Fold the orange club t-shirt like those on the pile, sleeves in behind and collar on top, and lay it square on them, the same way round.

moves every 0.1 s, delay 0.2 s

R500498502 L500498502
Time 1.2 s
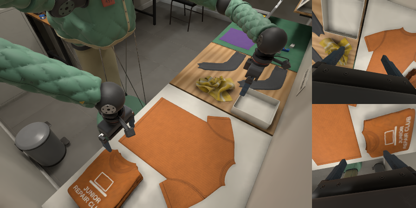C550 R469647330500600500441500419110e366516327 L599639389500600500441500419110e595600515

hold
R499498501 L500499503 B500502498
L500499504500499500500 B501505495
L500499506500498500500 B502507492
L501499507500498500500 B502509491
L501499508500498500500 B502511489
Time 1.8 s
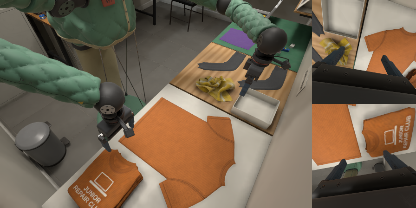C550 R468647330500600500441500419110e366516328 L599639389500600500441500419110e596600515

L501498509499498500500 B502512487
L501498509499497500500 B502513486
L501498510500497500500 B503514486
L501498510500497500500 B503515485
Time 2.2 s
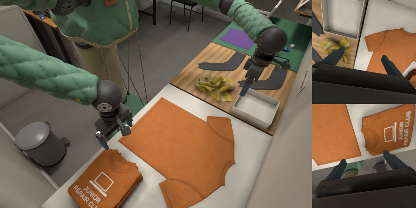C550 R466647332500600500438500421110e363516333 L599639389500600500441500419110e600600515

L501499509500497500500 B503516484
L501499510500497500500 B503515484
L502498510500497500500 B503514485
L501498509500497500500 B502514486
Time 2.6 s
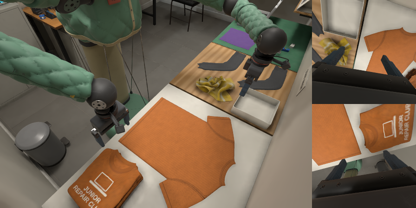C550 R462647334500600500435500424110e360516340 L599639389500600500441500419110e606601515

L500498508500498500500 B502513487
L500498508500498500500 B502511489
L501499507500498500500 B502509490
L501499505 B501507492
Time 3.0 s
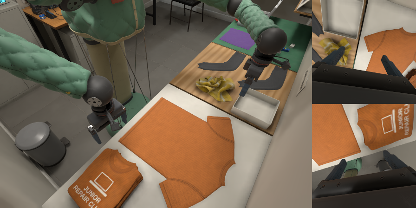C550 R459647337500600500431500427110e357516347 L599639389500600500441500419110e611601514

L500499504500499500500 B501505495
hold
L503499506500499500500 B500501499
L504498507 B500500498
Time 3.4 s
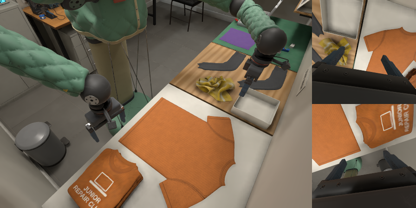C550 R457647338500600500430500429110e355516351 L599639388500600500441500419110e614602513

L504498509500499500500 B501500496
L504498510500499500500 B502501494
L505499512500498500500 B502501492
L507499515500498500500 B503501489
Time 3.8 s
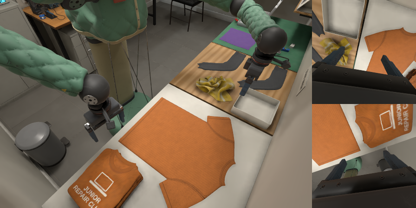C550 R456647338500600500429500429110e355516351 L599639389500600500442500419110e615602514

L509499517500498500500 B503501487
L509498519500497500500e504499513 B504501486
L510498522500496500500e505498516 B504501485
L512498523500496500500 B504501483
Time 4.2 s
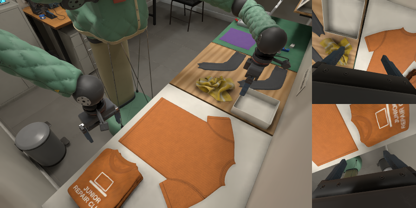C550 R452647337500600500427500432110e351516353 L599639389500600500441501419110e618602514

L513499526500497500500 B505501481
L513499527500496500500 B505502480
L514499528500496501500 B505502479
L515499530500496501500 B506502478
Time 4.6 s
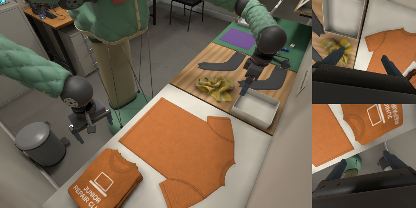C550 R444647335500600500424500436110e344516357 L599639390501600500441501419110e622601513

L516498531500495500500 B506502477
L516499531500495500500 B506502476
L515499531500495500500e506497526 B506502476
L516499532500495500500 B506502476
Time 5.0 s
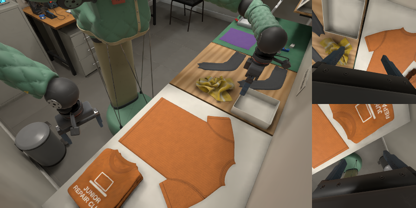C550 R434647334500600500419500441110e335516362 L600639390500600500442500419110e627602512

L516498531500495500500 B506502477
L516499532500496500500 B507502477
L515499530500496500500 B506502477
L515500530500495500500 B506501477
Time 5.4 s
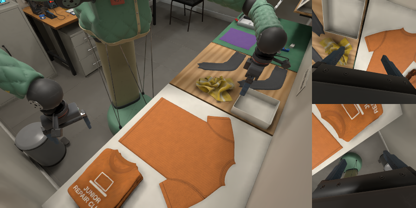C550 R422647333500600500415500447110e326516368 L599639390500600500442500418110e632600511

L514499529500495500500 B506501478
L514498528500496500500 B505502479
L513498526500497500500 B505502480
L512499525500497500500 B505501482
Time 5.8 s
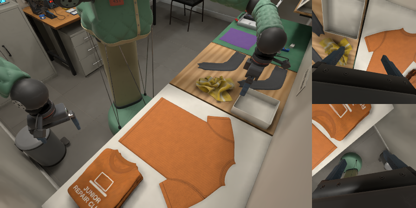C550 R412647333500600500412500453110e318516375 L599639389500600500442500419110e636599510

L511499522500496501500 B504501484
R500499501 L510499519 B503502485
L509499518500498500500e502494512 B503502486
L508499516500497500500 B503501489
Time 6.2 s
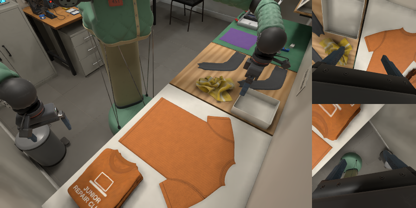C550 R403647333500600500409500458110e312516380 L599639389500600500442500419110e639597509

L507498513 B503500491
L504499510500499500500 B502500492
L502499507 B501501494
L502499505500499500500
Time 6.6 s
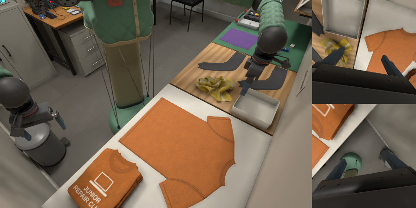C550 R398647334500600500408500461110e309516384 L600639390500600500442500419110e641594509

hold
hold
hold
hold
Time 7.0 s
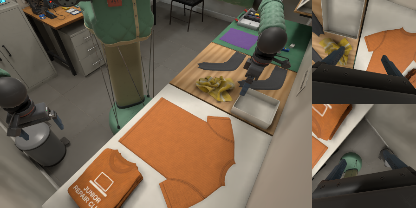C550 R396647334500600500408500462110e308516385 L599639389500600500442500419110e642593509

hold
hold
R498498501
R497498502500501500500
R495498502500502499500
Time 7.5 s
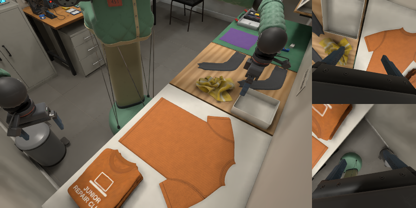C550 R396647334500600500408500462110e308516385 L599639389500600500442500419110e642593509

R494497501500502499500
R492497501499503500500
R492498501499503500500
R491498501500503499500
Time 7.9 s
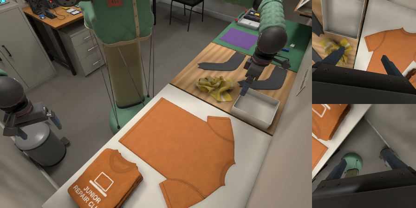C550 R394647334501600500407501464110e306517387 L599639390500600500442500419110e642593509

R490498502500504499500e491510504
R489497502500505499500
R488497502500505498500
R488498503500505498500
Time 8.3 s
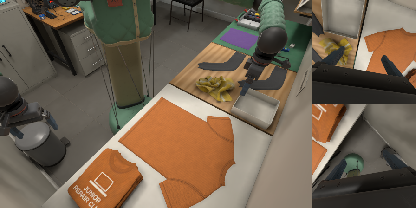C550 R391646335502600499405502470110e301520391 L599639389500600500442500419110e642593509

R488499504500505498500e491513506
R489500503500505498500e489514507
R489501504500506498500e489516507
R490501505500506498500e488517508
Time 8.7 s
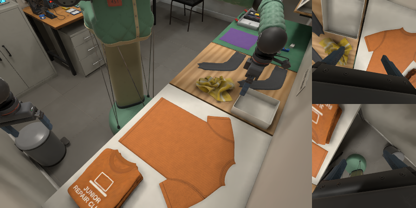C550 R386646335505600500403505477110e294524396 L599639389500600500442500419110e642593509

R491501505500506498500e488518508
R492503506501506497500e489519508
R493504507501507496500e489522509
R495504507501507496500e488525509
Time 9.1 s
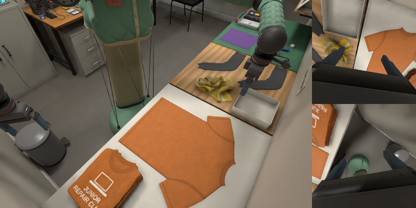C550 R382648336509600499401509486110e287533403 L599639389500600500442500419110e642593509

R497504507501506497500e490526507
R500506508501505496500e490530507
R503508509502505496500e490536507
R505507509502505496500e490540507
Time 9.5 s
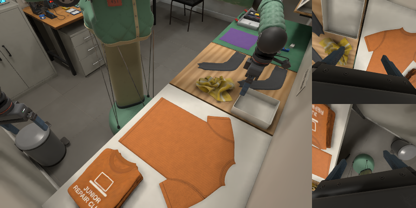C550 R380651339515599500401515496110e281542408 L599639389500600500442500419110e642593509

R508509509502505495500e491547507
R512508508502505494500e492552507
R516509509503504494500
R519508508502503495500e497563504 Le499502494
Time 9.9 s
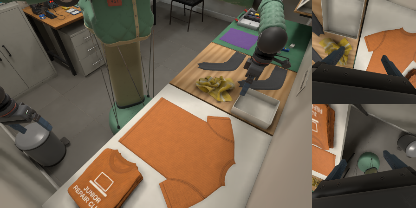C550 R383655341522597502403522504110e277553412 L599639389500600500442500419110e642593509

R522508508502503495500
R529507508502502494500
R531507508503501494500e507559496
R534506508503501494500e512556492
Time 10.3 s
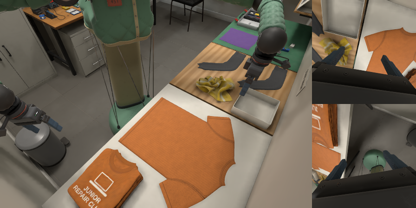C550 R392659344530595504405530510110e276573413 L599639389500600500442500419110e642593508

R537503507502500494500e516553489
R539503508503499494500e519552487
R541502510503498495500e522549484
R543501511502498496500e525546482
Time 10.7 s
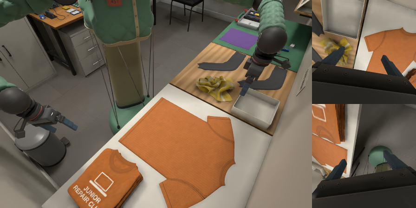C550 R408662347539592508408538512110e280593411 L599639389500600500442500419110e642593508

R546500513502496496500e528543479
R547500516502495496500e531540477
R547499518502493497500e533536475
R547499520502492498500e536532473
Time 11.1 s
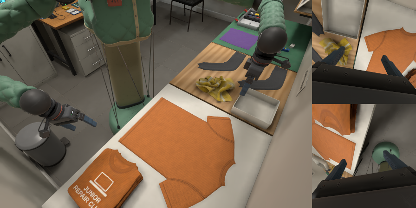C550 R427663352544589514410543509110e289611404 L599639389500600500442500419110e642593509

R547498522501491499500e538530473
R546498525501491499500e540527473
R545497526500490499500e540522472
R544495527499489500500e543518470
